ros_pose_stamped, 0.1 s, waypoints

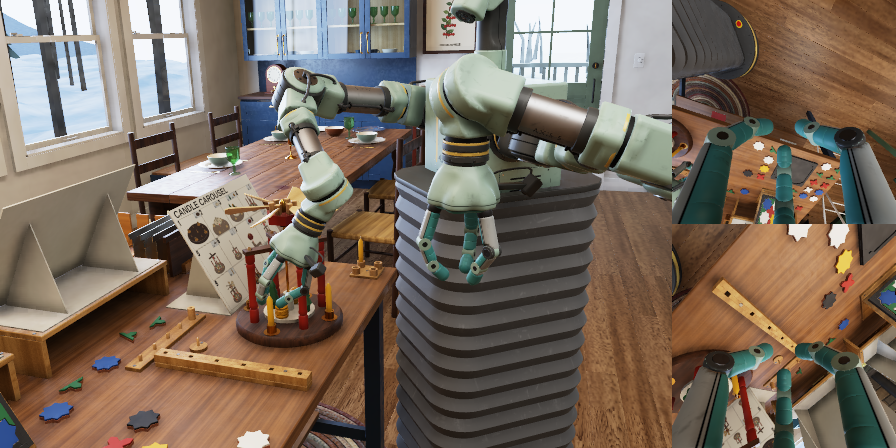R 523 72 197, 47 -13 -87, 83 -25 49, 30, tips 0 -23 147, 20 12 147, -20 11 147. L 327 444 359, 1 0 -100, -27 96 -1, 30, tips 0 23 147, 20 -11 146, -20 -11 147. Base. Camera 716 1132 672, -28 -91 -30, -95 31 -3
right_pose: {position: {x: 0.5234, y: 0.0721, z: 0.1969}, orientation: {x: 0.776, y: 0.577, z: 0.156, w: 0.200}}
right_gripper: {position: 0.0297}
right_thumb: {thumb_x: 0.0000, thumb_y: -0.0229, thumb_z: 0.1468}
right_index: {index_x: 0.0197, index_y: 0.0118, index_z: 0.1470}
right_middle: {middle_x: -0.0197, middle_y: 0.0114, middle_z: 0.1470}
left_pose: {position: {x: 0.3265, y: 0.4437, z: 0.3590}, orientation: {x: -0.136, y: 0.991, z: -0.003, w: 0.004}}
left_gripper: {position: 0.0303}
left_thumb: {thumb_x: 0.0000, thumb_y: 0.0231, thumb_z: 0.1465}
left_index: {index_x: 0.0203, index_y: -0.0111, index_z: 0.1463}
left_middle: {middle_x: -0.0203, middle_y: -0.0113, middle_z: 0.1467}
base: {forward: 0.0000, left: 0.0000, turn_left: 0.000}

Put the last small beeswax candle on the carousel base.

right_pose: {position: {x: 0.5163, y: 0.0632, z: 0.3118}, orientation: {x: 0.780, y: 0.572, z: 0.157, w: 0.201}}
right_gripper: {position: 0.0296}
right_thumb: {thumb_x: 0.0000, thumb_y: -0.0238, thumb_z: 0.1468}
right_index: {index_x: 0.0202, index_y: 0.0120, index_z: 0.1470}
right_middle: {middle_x: -0.0201, middle_y: 0.0115, middle_z: 0.1470}
left_pose: {position: {x: 0.3269, y: 0.4437, z: 0.3588}, orientation: {x: -0.136, y: 0.991, z: -0.004, w: 0.002}}
left_gripper: {position: 0.0305}
left_thumb: {thumb_x: 0.0000, thumb_y: 0.0239, thumb_z: 0.1465}
left_index: {index_x: 0.0209, index_y: -0.0116, index_z: 0.1471}
left_middle: {middle_x: -0.0203, middle_y: -0.0110, middle_z: 0.1475}
base: {forward: 0.0008, left: 0.0000, turn_left: 0.000}
